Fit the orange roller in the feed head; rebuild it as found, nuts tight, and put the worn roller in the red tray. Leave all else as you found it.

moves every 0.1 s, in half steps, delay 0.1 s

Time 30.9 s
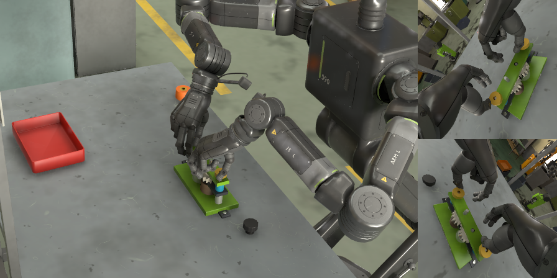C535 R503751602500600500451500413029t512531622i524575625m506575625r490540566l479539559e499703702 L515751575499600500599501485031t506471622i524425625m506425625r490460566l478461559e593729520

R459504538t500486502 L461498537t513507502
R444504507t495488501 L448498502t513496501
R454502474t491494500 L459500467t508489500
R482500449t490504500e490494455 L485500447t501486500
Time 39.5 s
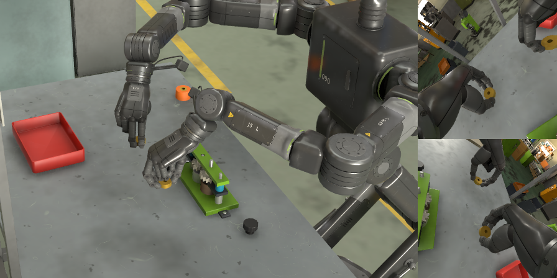C535 R469745597500600500485500401021t515529624i524565625m506564625r490542556l478542551e498699694 L487746558501600499597499525021t515471624i524436625m506435626r490457556l478458551e578702523

R456586482 L466588481e487538515
R471602488 L479598488
R488600495 L492594497
R498578500 L500572502500500502500
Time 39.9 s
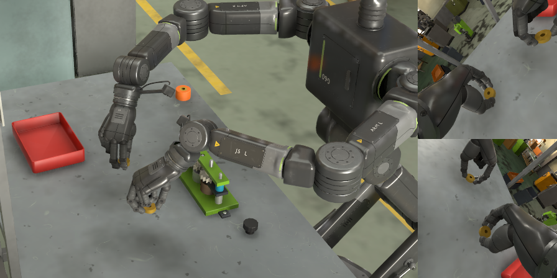C535 R460762594501600500475500403021t515529624i524565625m506564625r490542556l478542551e498707687 L479763554501600500598499518021t515471624i524436625m506435626r490457556l478458551e576710526

R502552502e503524492 L504548502
R504522502 L504520500
R504506502
L502500500
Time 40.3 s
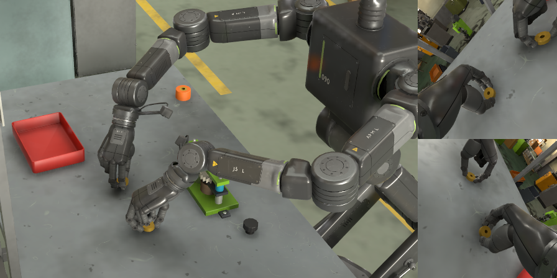C535 R460774594500600500475500403021t515529624i524565625m506564625r490542556l478542551e499713686 L479774554500600500598500518021t515472624i524436625m506435625r490457556l478458551e576716527

hold
hold
Rt501510497i499494498m500495498 Lt501490497i499505498m500506498
R502496500t500501500i500499500m500499500 L502498502t500499500i500499500m500500501
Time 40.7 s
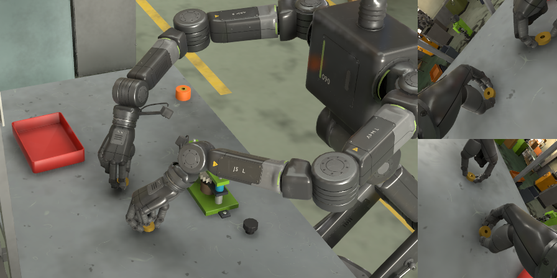C535 R460774594500600500475500403021t515529624i524565625m506564625r490542556l478542551e499713686 L479774554500600500598500518021t515472624i524437625m506435625r490457556l478458551e576716527

Rt500499500i500501500m500501500 Lt500501500m500499500
Rt500499500i500502500m500502500 Lt500501500i500498500m500498500
Rt500499500i500503500m500502500 L502498500t500501500i500498500m500498499
Rt500498500i500503500m500503500 Lt500502500i500497500m500497500
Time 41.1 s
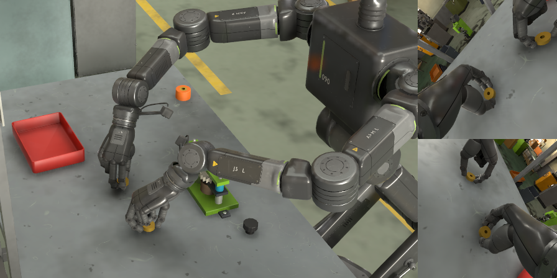C535 R460774594500600500475500403026t515526624i524567625m506566625r490542556l478542551e499713686 L479774554500600500598500518026t514474624i524434625m506433626r490457556l478458551e576716527

Rt500492500i500508500m500509500r500500503l500499503 L502496500t500508500i500491500m500492500r500500503l500501503
R502490502t500490500i500510500m500511500r500499504 L502490500t500510500i500488500m500489500r500501504
R502466502i500507500r500498507l501498506 L502470502i500491500r500503504l501502506
R504436502l500499504 L504444502r500502505l500500503
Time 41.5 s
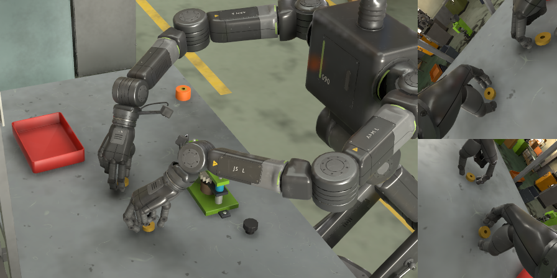C535 R460773594500600500475500403043t515518624i524576625m506576625r490541559l478540553e499712686 L479773554500600500598500518044t514482624i524424625m506424626r490458559l478459554e576716527

R514408505i500501500r500500504l500500502 L510418505m501499500r500501505l500500503e503458490
R527394512r500500502l500500502 L519404510t501501500r500499503l500500502e507450487
R546400518500508500500r500500502 L536402521r500500502e515450483
R560420525498516498500r500500502 L553412532502502500500r500500502
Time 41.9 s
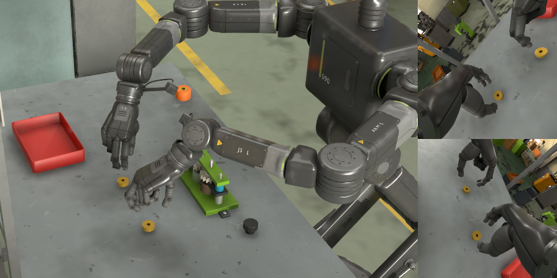C535 R463755595500600500475500403047t515516624i524578625m506578625r490540565l478540558e498704690 L481757555500600500598501518048t515485624i524422625m507421625r490460564l478460558e577709525

R569446528498526498500l501500501 L572432540504502500500l501500501
R573464530498536496500 L582454547506502501500
R585480533497540494500l500500501 L593476552506502501500
R596488538496542494500e510478543 L595486554506504501500l500501501e538494477
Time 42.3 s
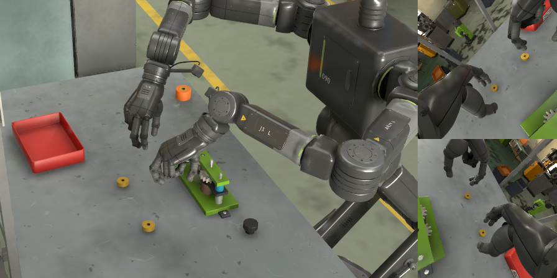C535 R475745600500600498459499409048t515515624i524578625m506578625r490540566l479539559e499695700 L494745562499600502599501517048t515485624i524422625m507421625r490460566l479460559e583703519

R604494541496542494500e509482535 L595496554e538496477
R604500543496540494500e506490524 L593502552504502502500e533502483
R587522535498532496500 L576526544504502500500e525518488
R562544525500524496500 L555550531504502500500e519530492
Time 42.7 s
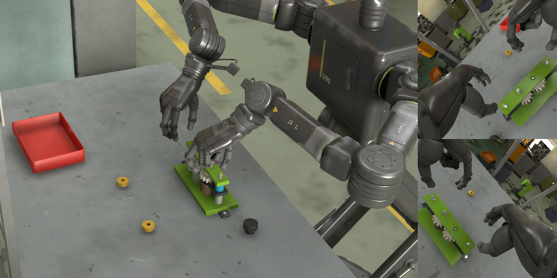C535 R498744609502600494432497426048t515515624i524578625m506578625r490540566l478539559e501692708 L515744574497600505599503515048t515485624i524422625m507421625r490460566l479461560e591702515

R533556511 L527560516e512534497
R512556505 L511552507e506528499
R504536502 L502528502
R502512502500500500500 L502510502
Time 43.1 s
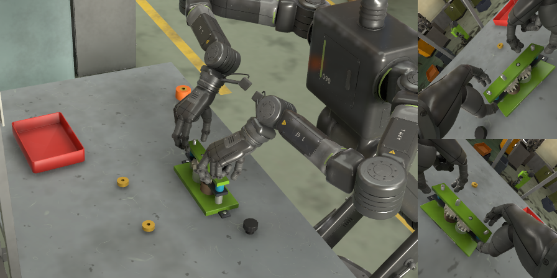C535 R504755611503600494427498432048t515515624i524578625m506578625r490540566l478539559e501697708 L520755577497600507599502515048t515485624i524422625m507421625r490460566l479461560e594708514

R502498500
hold
hold
hold
hold
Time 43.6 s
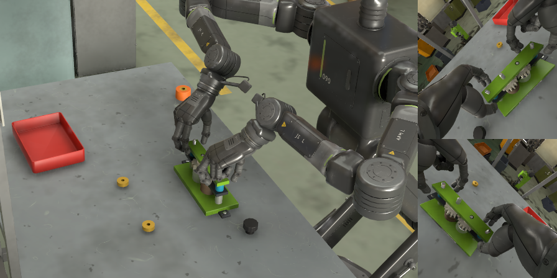C535 R504756611503600493427498432048t515515624i524578625m506578625r490540566l478539559e500698708 L520756577497600506599502515048t515485624i524422625m507421625r490460566l479461560e594709514

R500498502
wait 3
Rt500506500i500495500m500494500 Lt500494500i500506500m500506500
Rt500511500i500489500m500489500 L500498500t500489500i500511500m500511500
R500498502t500512500i500489500m500488500 Lt500489500i500512500m500512500
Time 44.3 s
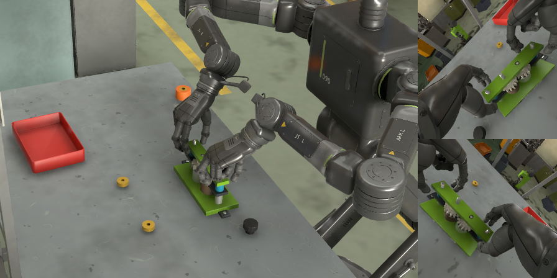C535 R503756611503600493427498432045t515517624i524577625m506577625r490540566l478539559e500698708 L520756577497600506599502515046t515484624i524423625m507423625r490460566l479461560e594709514

Rt500511500i499489500m500489500 Lt500490500i500503500m500512500
Rt501505499i499498499m500499499r500500499 Lt500503500i499498500m500506500
Rt501518494i498492497m500496496r500500497l501500498 Lt500496499i499506499m499503499
Rt503530489i498486495m500490494 Lt501482495i499514497m499508496r500500497l500499498
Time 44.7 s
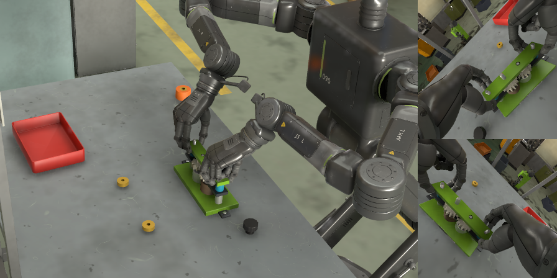C535 R503756611503600493427498432030t515523625i524571626m506566626r490540566l478539559e501698708 L520756577497600506599502515032t515478625i524428626m507434626r490460566l479461560e594709514

Rt503531488i498483495m500488494r500500497l501500497 L502498502t502470490i498518495m499513493l501500497
R502486500t502531488i498481495m499486495r500500497 L502486502t502474492i498515496m500511495r500500497l501499497
R502466500r500500497l500500498 L502468502t502472491i498516496m500512495r500500497l501499497
R502448500r500500497l500500498 L502448502t502469489i498518495m499514494r500500497
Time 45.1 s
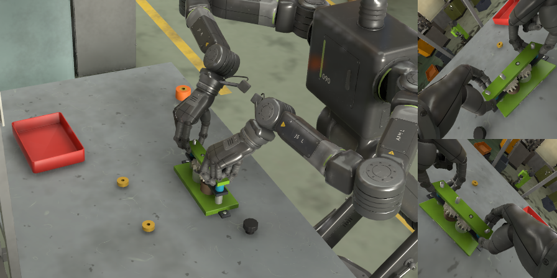C535 R503756611504600494426498432028t516526624i524571625m506566624r490540562l479539556e501698708 L520756577498600506599501515028t516476624i523430626m506435625r490460563l479461557e594709514

R502440500t501531488m500487495r500500497l500501498 L502440502t502467488i498519494r500500497l500500498
R483446491500500500500 L483446491r500500497l500500498
R454458478r500501498l500501498 L454458478l500500498
R427474462e496486474 L425474462t501468488r500499497l500499498e477482510
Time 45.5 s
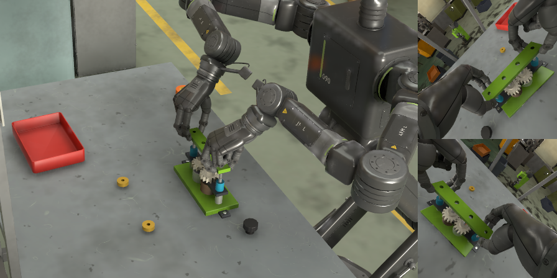C535 R502745611503600493426498432027t516526624i524570625m506565624r490540559l479540554e501693708 L519745576497600506599502515028t516476624i523431626m505436625r490460560l479460554e593704514

R410488454e493492464 L408488454e471490515
R404496452t500531489r499501498l500501498e492500458 L403496450e465498519
R404498452e492506453 L404498452r499499499l500499499e458502526
R408510454e494514448 L408510454e456508528
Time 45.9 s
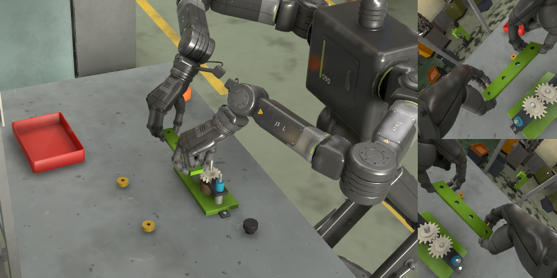C535 R484743602504600494426499433027t516525624i524570625m506565624r490541557l478541552e500691701 L501742568498600507599501515027t516476624i523431626m505436625r490459557l479459552e587702517

R412526455t500531488r500502499e493522444 L412526457e458516530
R425554462e496534448 L425554462t500468488r500498499e462528529
R443578471e498546456 L443578471e468542527
R466592483e499552468 L466592483e482546520
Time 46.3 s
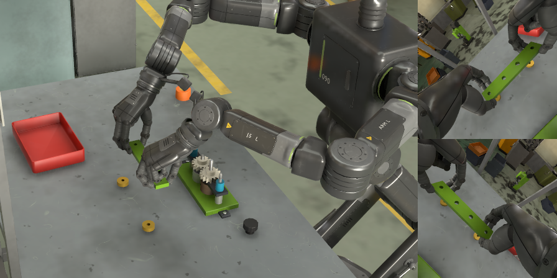C535 R466748593504600494426499433027t516525624i523570625m506565624r490543556l478542551e498695691 L482748559498600507599501515027t516476624i523431626m505436625r490458556l478458551e578705523

R485596493e500552480 L485594493e491548515
R498580498e503544488 L498580498e497542510
R504558502e503532492 L502558500e499532508
R504532502 L504532502e499518506
